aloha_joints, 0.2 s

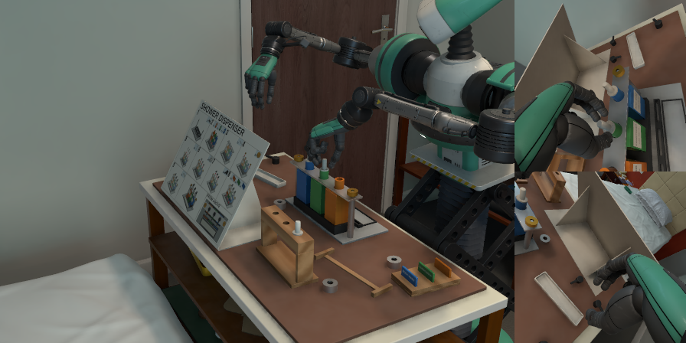R joints -44 80 72 115 101 -74 -13, 420 -390 1056, 0 0 -100, 86 50 0, 37, tips 15 21 124, 24 73 125, 6 73 125, -10 40 67, -21 39 60. L joints 103 39 -90 118 79 -54 25, 429 -41 994, 4 -4 -100, -50 86 -5, 23, tips 15 -29 124, 24 -68 125, 6 -67 125, -10 -40 61, -22 -40 55. Torso joints 238. Base. Camera 1270 1227 1627, -42 -82 -40, -89 46 -1
[1.791, 0.675, -1.574, 2.062, 1.372, -0.940, 0.429, 0.24, 0.015, -0.029, 0.124, 0.024, -0.068, 0.125, 0.006, -0.067, 0.125, -0.010, -0.040, 0.061, -0.022, -0.040, 0.055, -0.764, 1.390, 1.251, 2.010, 1.767, -1.299, -0.233, 0.38, 0.015, 0.021, 0.124, 0.024, 0.073, 0.125, 0.006, 0.073, 0.125, -0.010, 0.040, 0.067, -0.021, 0.039, 0.060, 0.238, 0.000, 0.000, 0.000]

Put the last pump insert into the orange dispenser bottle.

[1.817, 0.678, -1.538, 2.048, 1.430, -0.974, 0.402, 0.23, 0.015, -0.029, 0.124, 0.024, -0.066, 0.125, 0.006, -0.066, 0.125, -0.010, -0.041, 0.065, -0.021, -0.039, 0.058, -0.764, 1.390, 1.252, 2.010, 1.767, -1.300, -0.233, 0.38, 0.015, 0.021, 0.124, 0.024, 0.073, 0.125, 0.006, 0.072, 0.125, -0.011, 0.040, 0.066, -0.022, 0.039, 0.060, 0.238, 0.000, 0.000, 0.000]
